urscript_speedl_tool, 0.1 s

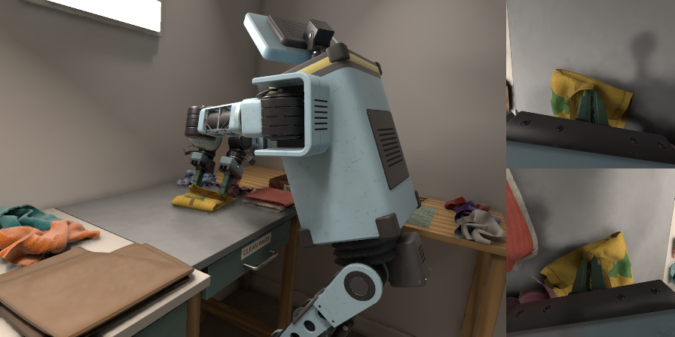R -86 324 1155, -22 87 -44, -41 -50 -77, 5. L -201 324 1211, -22 87 -44, 40 49 77, 2. Base. Camera 1192, 1 19 98, 100 -7 0

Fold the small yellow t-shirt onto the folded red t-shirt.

speedl(in_tool([0.000, -0.001, 0.000, -0.05, 0.00, 0.00]), a=5) # right
rq_move(244) # right
speedl(in_tool([0.000, 0.001, 0.000, 0.04, 0.01, 0.04]), a=5) # left
rq_move(248) # left
set_base([0.000, 0.000, 0.00])
